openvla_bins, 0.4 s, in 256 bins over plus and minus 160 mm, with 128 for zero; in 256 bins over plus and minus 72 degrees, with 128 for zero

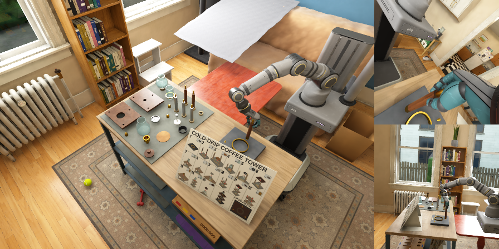R 354 -1 1194, 6 65 75, 90 29 -32, 13, tips 12 25 105, 17 50 106, 4 51 105. Base. Camera 1063, -1 -66 -75

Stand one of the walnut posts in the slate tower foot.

128 131 132 128 128 128 1 128 128 128 128 128 128 128 128 128 128 128 128
